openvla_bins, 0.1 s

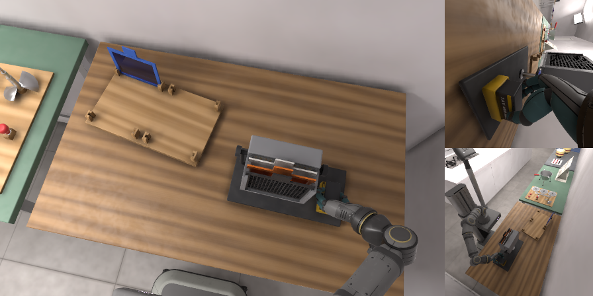R 284 122 876, 15 -37 92, -98 -18 9, 34, tips 10 16 104, 22 62 105, 5 62 106. Base. Camera 923, 0 -35 -94

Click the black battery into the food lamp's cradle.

128 128 128 128 128 128 60 124 105 140 131 145 135 129 139 132 128 128 128
